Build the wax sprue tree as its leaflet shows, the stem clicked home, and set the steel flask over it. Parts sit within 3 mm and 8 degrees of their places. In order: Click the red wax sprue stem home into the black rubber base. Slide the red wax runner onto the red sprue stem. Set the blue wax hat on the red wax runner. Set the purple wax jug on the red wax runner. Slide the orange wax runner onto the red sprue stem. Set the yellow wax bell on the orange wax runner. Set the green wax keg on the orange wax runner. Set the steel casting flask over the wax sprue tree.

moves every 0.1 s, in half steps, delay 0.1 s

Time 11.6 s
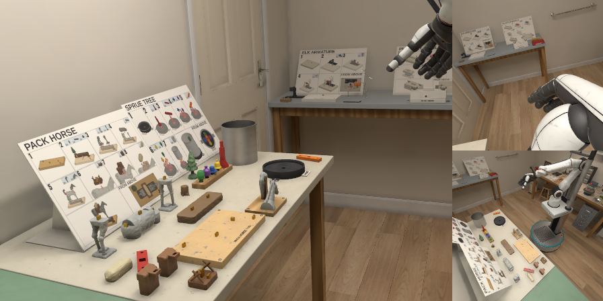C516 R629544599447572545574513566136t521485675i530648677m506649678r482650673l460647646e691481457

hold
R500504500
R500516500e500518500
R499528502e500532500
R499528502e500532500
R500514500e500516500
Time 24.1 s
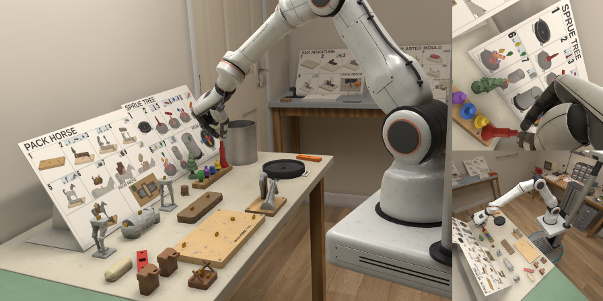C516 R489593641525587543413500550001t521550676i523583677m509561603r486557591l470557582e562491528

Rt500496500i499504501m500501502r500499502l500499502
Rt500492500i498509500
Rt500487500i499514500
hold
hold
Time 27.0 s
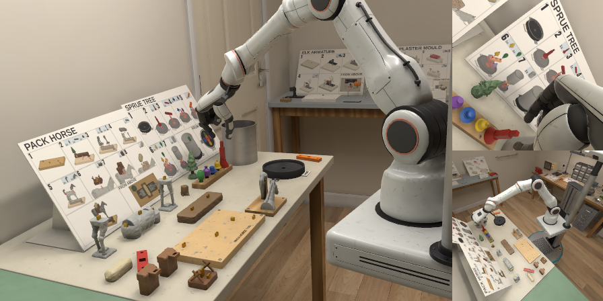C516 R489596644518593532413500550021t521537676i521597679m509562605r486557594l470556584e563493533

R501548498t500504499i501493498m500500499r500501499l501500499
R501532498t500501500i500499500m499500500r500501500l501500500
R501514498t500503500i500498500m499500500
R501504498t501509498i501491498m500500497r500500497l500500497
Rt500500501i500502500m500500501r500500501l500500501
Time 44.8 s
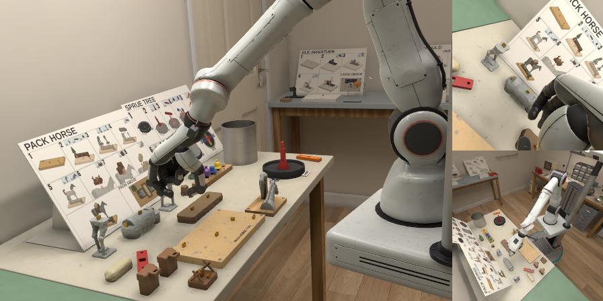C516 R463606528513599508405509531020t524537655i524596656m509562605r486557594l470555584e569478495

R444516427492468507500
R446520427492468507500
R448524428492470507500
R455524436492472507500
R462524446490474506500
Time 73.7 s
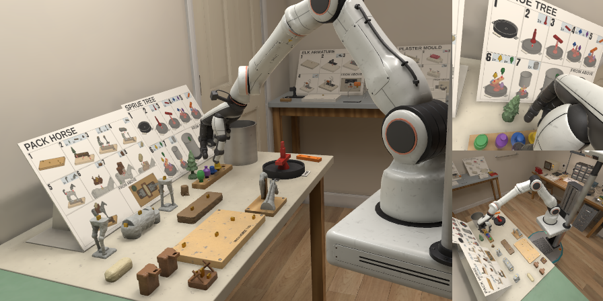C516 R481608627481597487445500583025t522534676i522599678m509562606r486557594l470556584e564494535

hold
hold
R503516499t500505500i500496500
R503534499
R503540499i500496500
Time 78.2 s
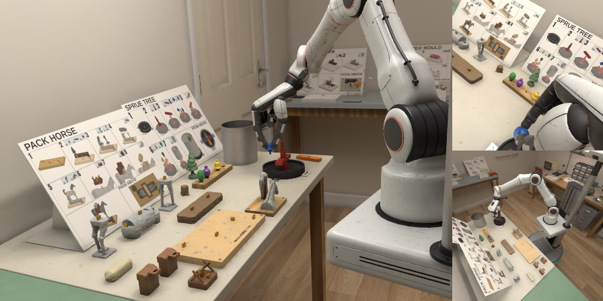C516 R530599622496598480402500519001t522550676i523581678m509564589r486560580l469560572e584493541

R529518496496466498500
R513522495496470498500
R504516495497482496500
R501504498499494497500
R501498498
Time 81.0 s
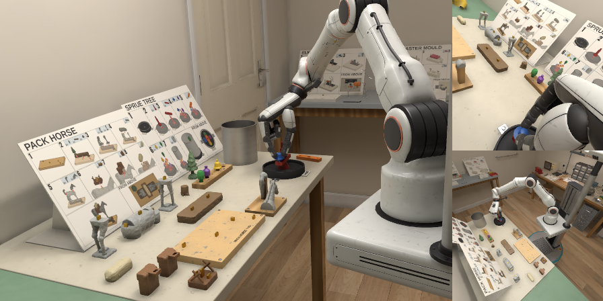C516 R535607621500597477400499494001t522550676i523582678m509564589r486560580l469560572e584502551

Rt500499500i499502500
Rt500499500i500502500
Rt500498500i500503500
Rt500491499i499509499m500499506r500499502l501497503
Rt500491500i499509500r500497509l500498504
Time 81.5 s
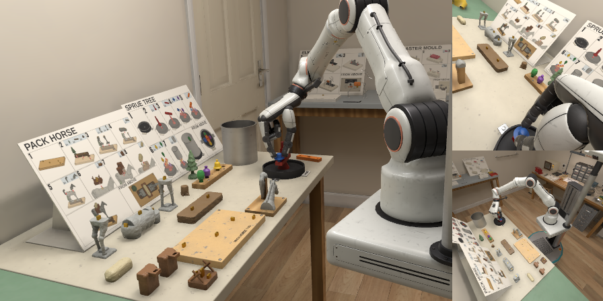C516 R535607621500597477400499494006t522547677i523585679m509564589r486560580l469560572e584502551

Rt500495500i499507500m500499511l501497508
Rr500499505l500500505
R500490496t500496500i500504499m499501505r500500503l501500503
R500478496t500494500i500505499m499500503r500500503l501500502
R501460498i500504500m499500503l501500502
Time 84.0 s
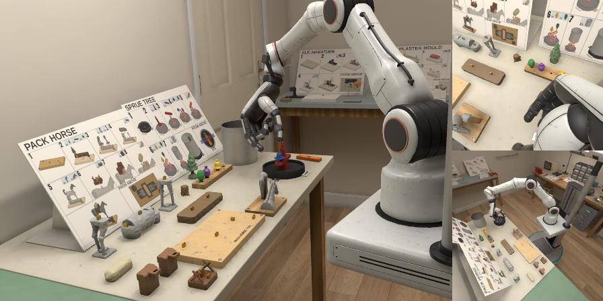C516 R526595606524574438418550527026t521533676i522599678m509562606r486557594l470556584e574501548

R480502486494522475500
R482502487494522475500
R482502487496522476500
R481504489499524475500
R479504488499524475500
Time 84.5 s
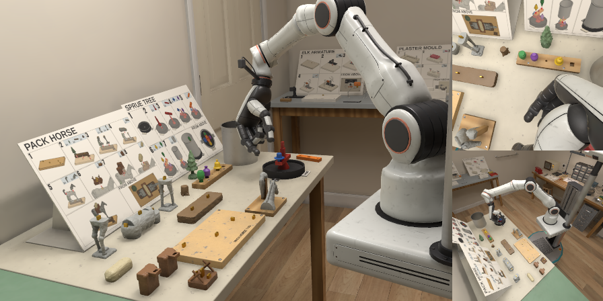C516 R521595602526564428440569540026t521533676i522599678m509562606r486557594l470556584e569503548

R481504489501524476500
R480504490501524476500
R481504493503524475500
R481506493505524476500
R481506493504524478500
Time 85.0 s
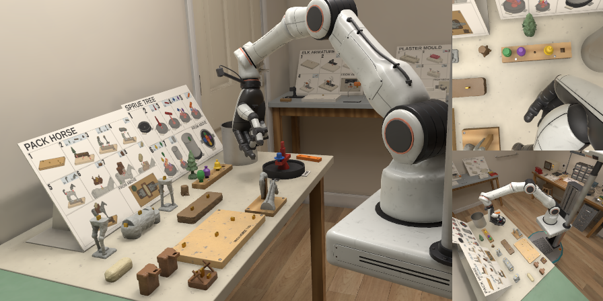C516 R515597600522559422469580552026t521533676i522599678m509562606r486557594l470556584e563504547

R480506495506526478500
R479506497509526478500
R479506497510524478500
R481508498510524478500
R482508500510526478500
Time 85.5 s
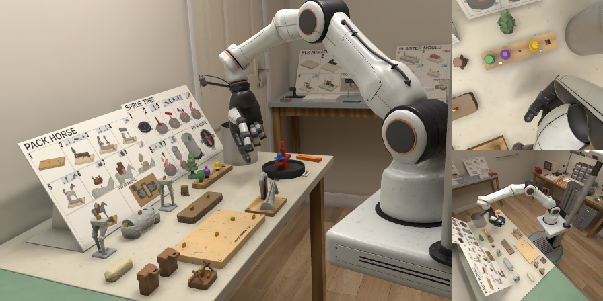C516 R509599599515560422500579561026t521533676i522599678m509562606r486557594l470556584e558506545

R482506500512526479500
R482506500513524482500
R481506502515524483500
R481506502515526483500
R481504502517526484500
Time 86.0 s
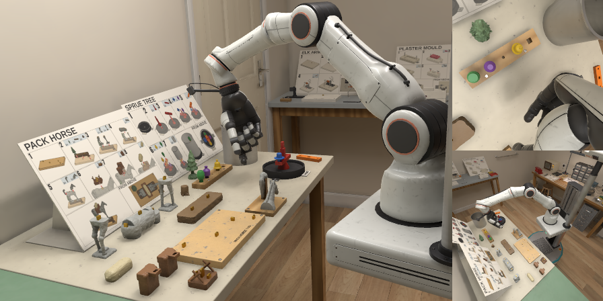C516 R503602600508568427530568566026t521534676i522599678m509562606r486557594l470556584e553508544

R482506505517524484500
R482506505519524485500
R484506506519526485500
R484502506520524485500
R483502507521524488500
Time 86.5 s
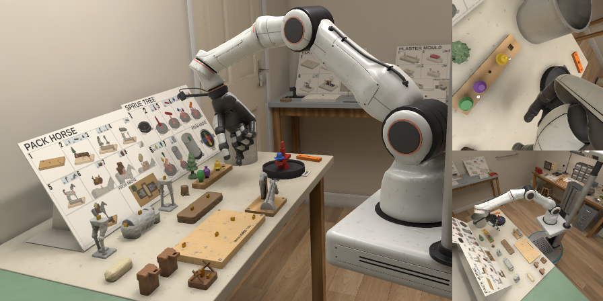C516 R498604602502579438556550566026t521533676i522599678m509562606r486557594l470556584e548510542

R481500507521524488500
R485500508523524489500
R485502508523524489500
R485500508524524492500
R483498507524522492500
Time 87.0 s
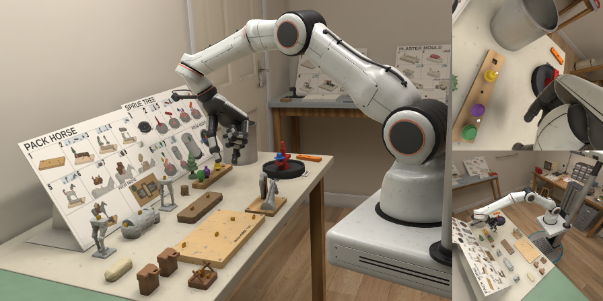C516 R493605606498590457576529558026t521533676i522599678m509562606r486557594l470556584e544511539

R483496507526522492500
R483496507525522494500
R483496507527522495500
R484496510527522495500
R483494507526520497500
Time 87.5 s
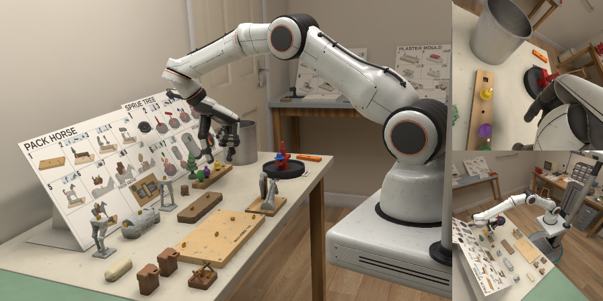C516 R488605610497598481588511545026t521533676i522599678m509562606r486557594l470556584e539513536

R491496505516512499500
hold
hold
hold
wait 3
R504498502
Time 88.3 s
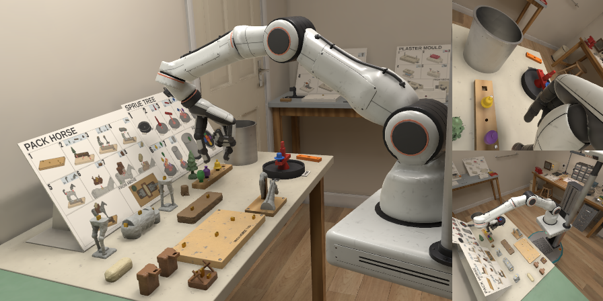C516 R486605611497600491592506539026t521533676i522599678m509562606r486557594l470556584e537514535

hold
hold
hold
R495496502511510501500
R487492505524518501500
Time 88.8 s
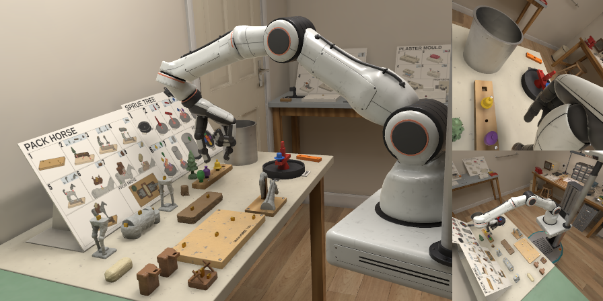C516 R486605612497600492592506539026t521533676i522599678m509562606r486557594l470556584e537515535

R482492505529520500500
R481492507530522501500
R481492507530520501500
R482492505530518503500
R481496502529518505500
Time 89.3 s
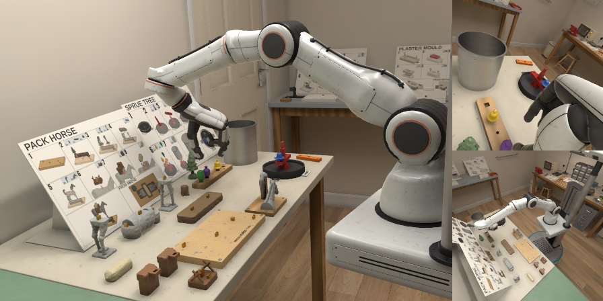C516 R481603615497598520598499521026t521533676i522599678m509562606r486557594l470556584e533517532

R483502503529518505500
R486512502522514504500
R489518499518510504500
R496514500510506503500
hold
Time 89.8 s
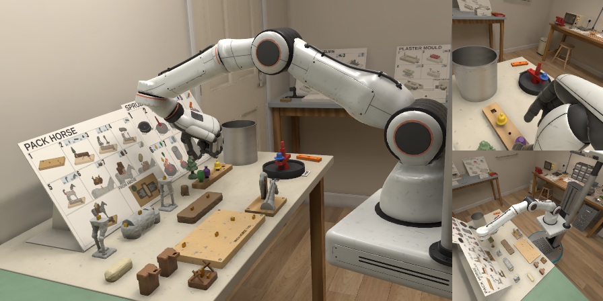C516 R476605617497591541600500507026t521533676i522599678m509562606r486557594l470556584e529520530

hold
R503496499
R503500499t500502500i500497500
R503514499m500500499
R504530497t500508499i500492499m500500497r500500497l500500498
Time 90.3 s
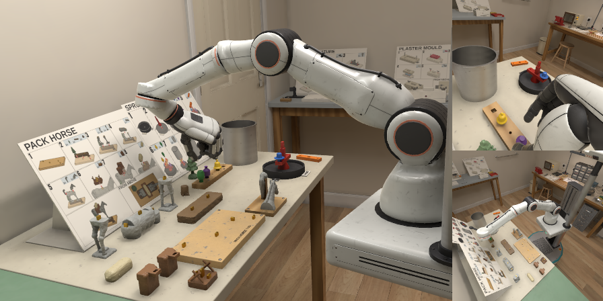C516 R476606617497591541600500506024t522534676i522598678m509562606r486557594l470556584e529521530

R504542497t500499500i500499500m500500501r499500500l500500501
R503542499t500506499i500493499m500500499r500500499l500500499
R503536499t500498501i499502501m500500502r500500501l500500501
R503524499i499502500
R503512499
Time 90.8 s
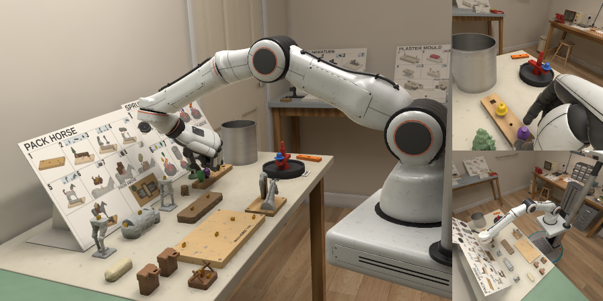C516 R477616617498591541600500506018t522538676i522594678m509562605r486557593l470556584e527525531

hold
hold
Rt500504500i500498500
Rt500506500i500496500
Rt500506500i500496500
Rt500505500i500496500
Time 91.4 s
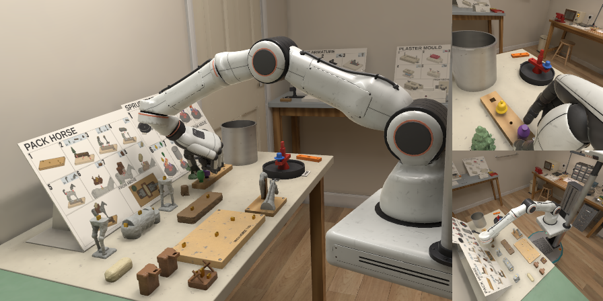C516 R477617617497591541600500506015t522541677i522593678m509562606r486557594l469556584e527525531

Rt500505500i500496500
Rt500505500i500496500
Rt500505500i500495500
Rt500501500i500499500
Rt500507498i501493498m500500498r500500499l501500499
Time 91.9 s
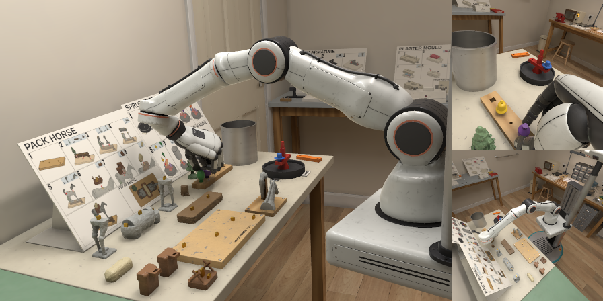C516 R477617617497591541600500506007t522546677i522589679m509562606r486557594l469556584e527525531

Rt501514495i502486495m500499495r500500496l501501496
Rt501519494i502482494
R503486499t502518494m500500495r500500496l501501496
R503470499t502519494m500500495r500500496l501501497
R501460498i503483495r500500496l501501497
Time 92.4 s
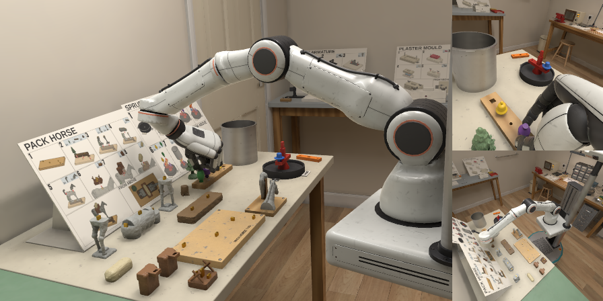C516 R477616617497591541600500506005t521548676i522587678m509562600r486557589l470557579e527525531

R501462498m500500496r500501496l500501497
R502476501m500500496r500501496l500501497
R504492502501500498500
Rm500500496r499501496l500501497
hold
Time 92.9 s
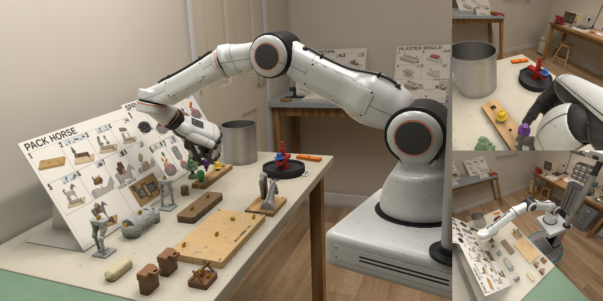C516 R477609617498591541600499507005t521548676i522588678m509561594r486558583l470558575e528522530

R505496498m500501497r499502498
R521492503
R540484510m500502498r500502499l500500499
R563474517
R581468521
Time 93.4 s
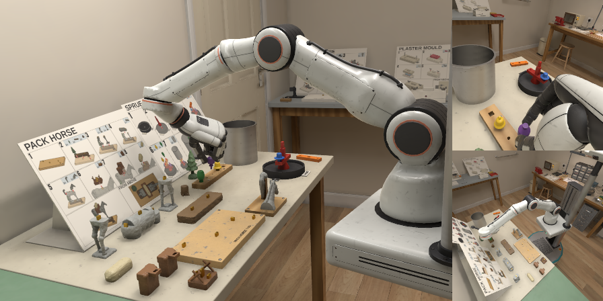C516 R482608618498591542600499507006t521548676i522588678m509563589r486560580l469559572e530518530

R589464523501500498500
R592464522
R591464524499502497500
R592464525
R591464524500502496500
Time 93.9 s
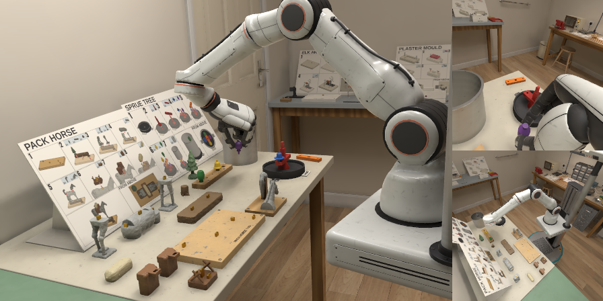C516 R506598625498591542600499507006t521548676i522588678m509564589r486560580l469559572e545502529

R592464522
R591466524
R592472525
R593488523500502496500
R589508523
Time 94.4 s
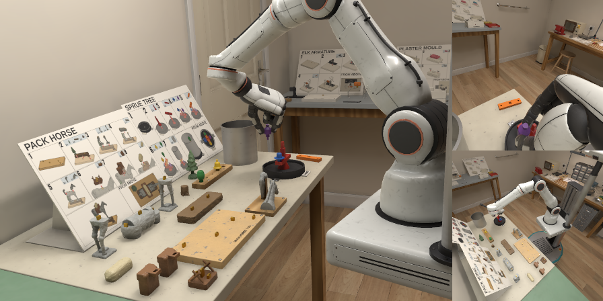C516 R531590632499591542600498507006t521548676i522588678m509564589r486560580l469559572e559492528

R567540517502500496500
R544562510502500496500
R519558502t503518494r500501499
R504540500
R501520498
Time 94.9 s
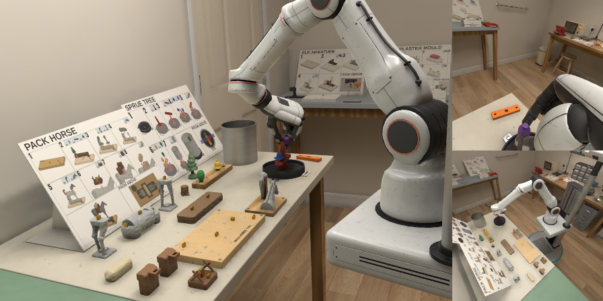C516 R544602636501591542600496507006t522548676i522588678m509564589r486561579l469559572e562492531

R501506498
hold
hold
R499500497499500497500
R498502499500500496500
R498506499
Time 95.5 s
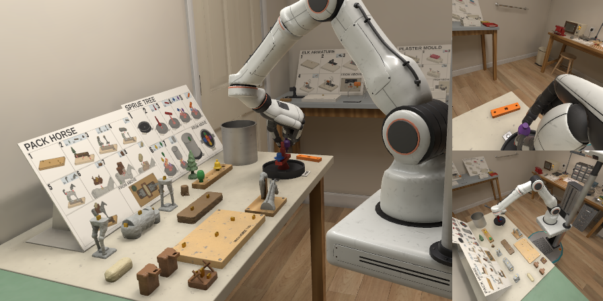C516 R544604636502591542600495506006t522549676i522588678m509564589r486561579l469559572e561493532

R501508498
R502508496
R501508498
R501508498
R501508498
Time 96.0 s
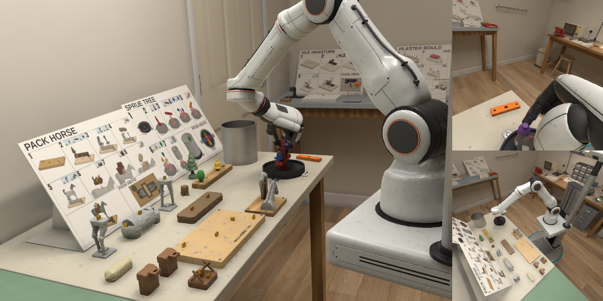C516 R544607636504591542600493506006t522549676i522588678m509564589r486561579l469559572e560495533

R503506499
R503506499
hold
hold
hold
